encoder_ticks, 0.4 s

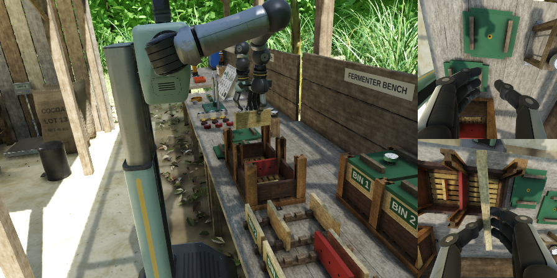R joints 105 -2 -105 99 -69 17 85, 410 93 294, -8 3 -100, -27 96 5, 8, tips 0 -14 144, 23 12 146, 0 11 147, -23 11 146. L joints 109 78 -125 115 -73 -4 -48, 405 433 218, 0 1 -100, 99 10 0, 24, tips 0 22 145, 23 -20 147, 0 -20 147, -23 -20 147. Torso joints 843. Base. Camera 152 -1165 690, 2 93 -38, 99 -6 -8
3245,2028,850,3169,1257,2236,3019,8,0,-14,144,23,12,146,0,11,147,-23,11,146,3291,2930,622,3361,1213,2003,1503,24,0,22,145,23,-20,147,0,-20,147,-23,-20,147,843,0,0,2048

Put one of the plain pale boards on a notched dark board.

3217,1893,870,3012,1235,2249,3110,0,0,14,128,23,-5,138,0,-7,139,-23,-6,138,3291,2929,622,3363,1212,2003,1506,24,0,22,145,23,-21,147,0,-21,147,-23,-21,147,843,0,0,2048
